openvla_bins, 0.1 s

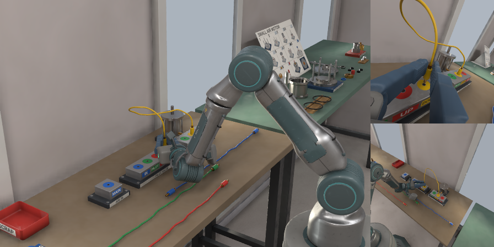R -65 52 1730, -30 -36 88, 95 -12 27, 11. Camera 1664, 0 -92 -39

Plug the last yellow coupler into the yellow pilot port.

128 131 129 128 128 128 19
